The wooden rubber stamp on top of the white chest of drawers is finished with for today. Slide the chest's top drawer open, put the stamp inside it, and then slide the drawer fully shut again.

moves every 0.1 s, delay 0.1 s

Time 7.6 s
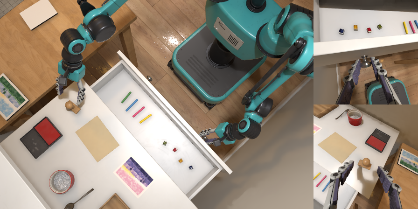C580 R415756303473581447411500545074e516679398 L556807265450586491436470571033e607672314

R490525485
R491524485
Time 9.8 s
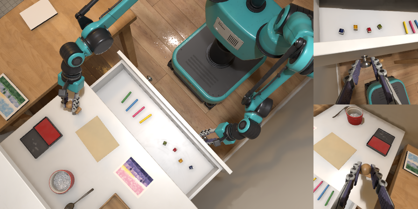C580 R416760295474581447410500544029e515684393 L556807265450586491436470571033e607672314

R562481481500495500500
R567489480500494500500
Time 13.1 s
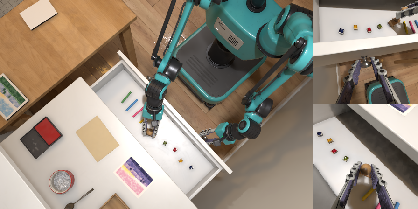C580 R492803272488581442402500520029e536685374 L556807265450586491436470571033e607672314

hold
hold
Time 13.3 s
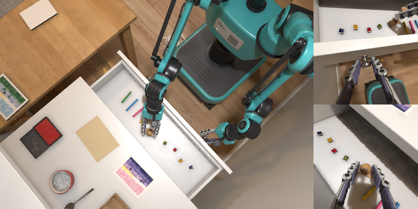C580 R492804272488581442402500520056e536685374 L556807265450586491436470571033e607672314

hold
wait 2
R501491504
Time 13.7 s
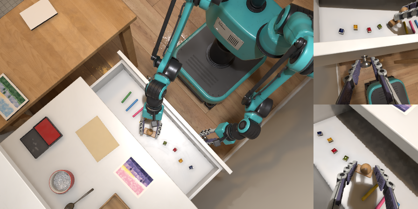C580 R492804272488581442402500520056e536686374 L556807265450586491436470571033e607672314

R502482508
R503468515
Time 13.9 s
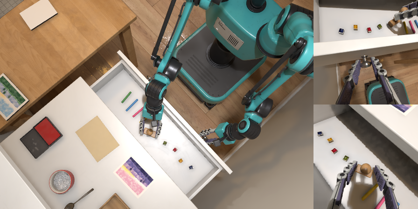C580 R492802273488581442402500520056e536684375 L556807265450586491436470571033e607672314

R505457522
R507448529
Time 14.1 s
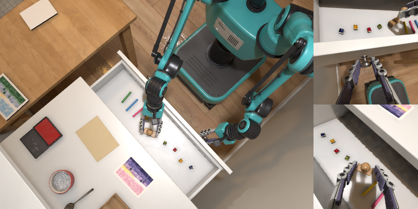C580 R493796276488581442402500520056e538679378 L556807265450586491436470571033e607672314

R508444533
R509443536
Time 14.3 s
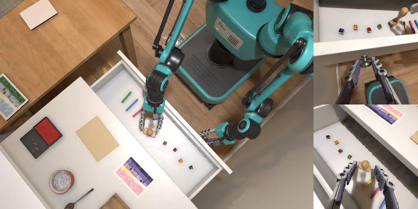C580 R494787281488581442402500520056e541671384 L556807265450586491436470571033e607672314

R509445538500500500540 L499498502
R510447540500500500540 L496498499
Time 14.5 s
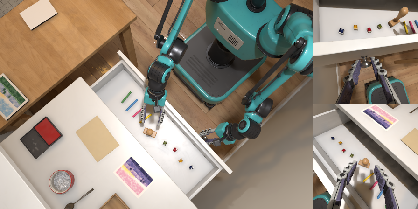C580 R496778286488581442402500520056e544665391 L556807265450586491436470571033e607672314

R510449539499500500540 L491498494
R509454535499500500540 L482498487500499501500
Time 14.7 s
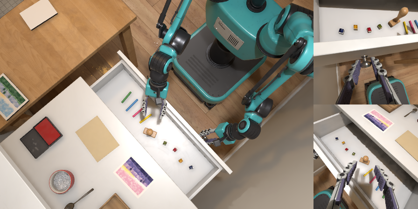C580 R497770293488581442402500520071e548659399 L555807265450586491436470571033e606673314

R507461530499500500540 L473498479500499502500
R505471522500500500521 L465498472499499503500
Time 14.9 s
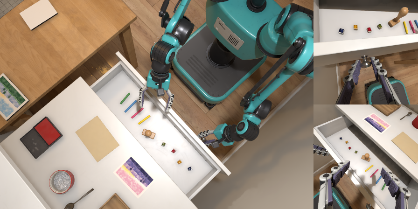C580 R499763298488581442402500520111e551654406 L552807262450586491436470571033e605674314

R503479516 L459498466498498504500
R502488509 L455498463497498505500
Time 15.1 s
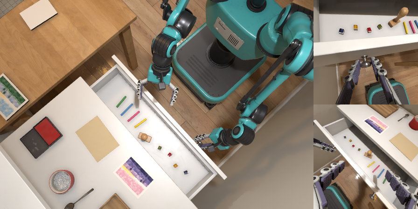C580 R499760301488581442402500520116e554652410 L547807257449586490436470571033e603676313

R501493505 L453498461497498505500
L453498461497498505500
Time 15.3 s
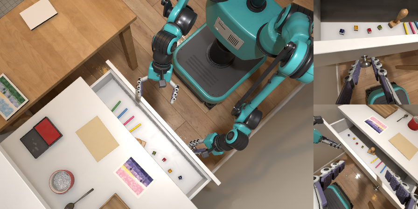C580 R499758302488581442402500520116e554652411 L540807251448585488436470570033e600678311

R500498502 L454498461497499505500
L456498463497499505500
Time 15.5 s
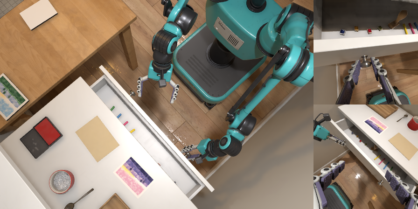C580 R499758302488581442402500520116e554652411 L532807244447584487436470570033e598682310

L459498466497499505500
L464498470
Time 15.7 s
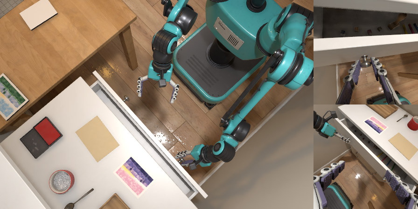C580 R499758302488581442402500520116e554652411 L526807238446583485436470570033e595685308

L469498475498499504500
L474498479
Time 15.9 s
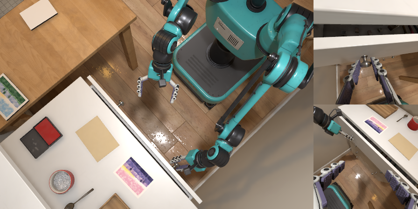C580 R499758302488581442402500520116e555652411 L521807234445582484436470570033e593688307

L479498483498499503500
L484497487
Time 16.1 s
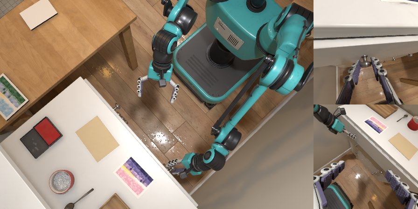C580 R499758302488581442402500520116e555652411 L517807230444581483435470570033e592690306

L488497491499500503521
L493497496499500502500
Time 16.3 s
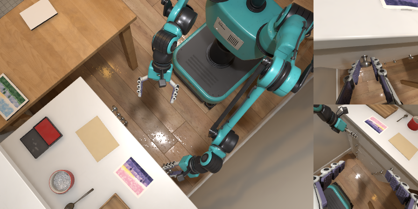C580 R499758302488581442402500520116e555652411 L514807228443581483435470570034e591692306

hold
L500498500
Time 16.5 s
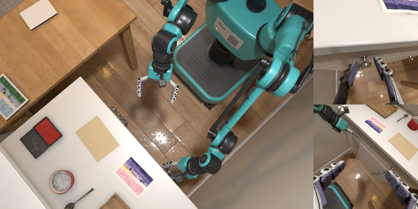C580 R499758302488581442402500520116e555652411 L514807228443580482436469570054e591692306

hold
hold
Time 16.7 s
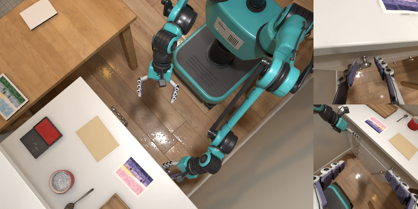C580 R499758302488581442402500520116e555652411 L514807228442580482436469570054e591692306

L505492502
L510484504500500500540
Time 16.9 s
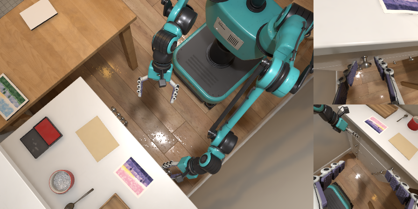C580 R499758302488581442402500520116e555652411 L514807228442580482436469570054e591692306

L519472508500500500540
L527462512500500500540
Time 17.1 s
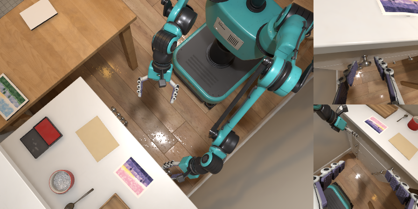C580 R499758302488581442402500520116e555652411 L516803229442580482436469570060e593689307

L533455517500500500540
L536451520500500500535
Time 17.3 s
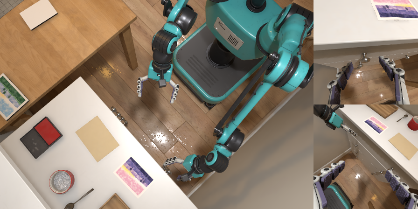C580 R499758302488581442402500520116e555652411 L521797231443580482436469570100e597682310

L537451522
L536453522
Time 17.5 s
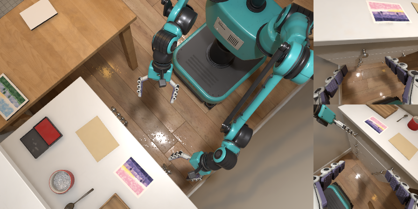C580 R499758302488581442402500520116e555652411 L527789234442580482436470570116e601675315

L532458520
L527465518
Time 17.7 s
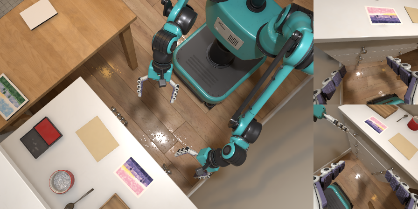C580 R499758302488581442402500520116e555652411 L533782238443580482436470570116e605668319

L520473514
L514481510
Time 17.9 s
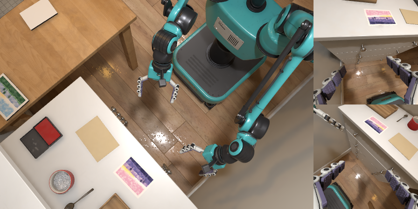C580 R499758302488581442402500520116e554652411 L537777240443580482436470570116e608664323

L508488507
hold
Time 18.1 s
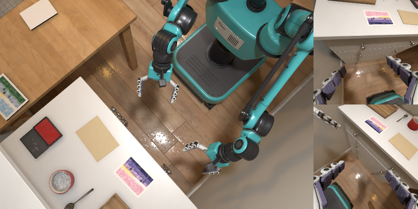C580 R499758302488581442402500520116e554652411 L538775241443580482436470570116e609663325

L501496502
hold
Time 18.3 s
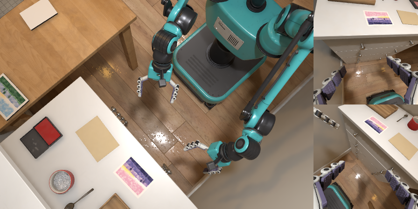C580 R499758302488581442402500520116e554652411 L539775242443580482436469570116e610662325

hold
hold
hold
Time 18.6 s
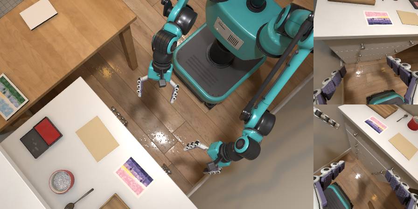C580 R499758302488581442402500520116e554652411 L539775242443580482436469570116e610662325

hold
hold
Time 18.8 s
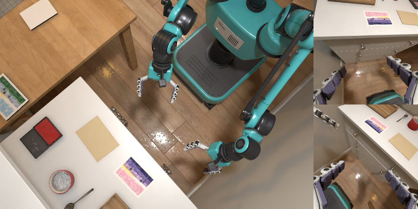C580 R499758302488581442402500520116e554652411 L538775242442580482436469570116e610662325

hold
hold
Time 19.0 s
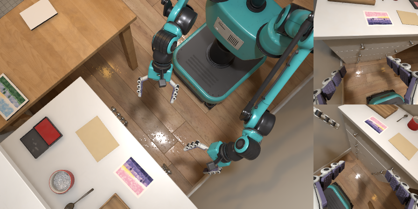C580 R499758302488581442402500520116e554652411 L538775242442580482436469570116e610662325

hold
hold
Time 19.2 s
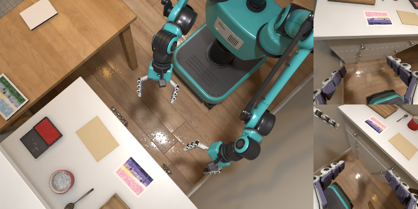C580 R499758302488581442402500520116e554652411 L538775242442580482436469570116e610662325

hold
hold
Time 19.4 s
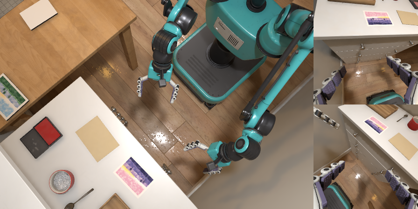C580 R499758302488581442402500520116e554652411 L538775242442580482436469570116e610662325

hold
hold
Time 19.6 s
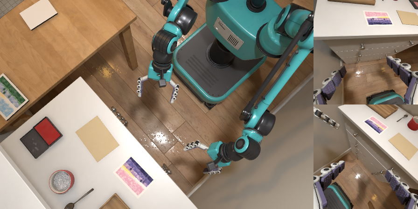C580 R499758302488581442402500520116e554652411 L538775242442580482436469570116e610662325

done
